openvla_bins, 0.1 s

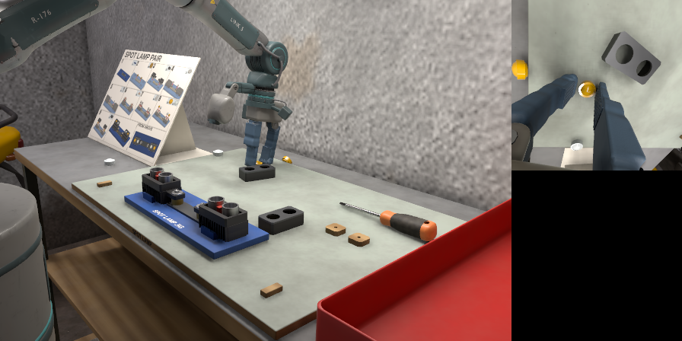R -8 -20 1162, -13 97 20, -76 3 -65, 33. Base. Camera 362, 0 -95 -30

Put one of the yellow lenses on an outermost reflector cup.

128 128 128 128 128 128 61 128 128 128
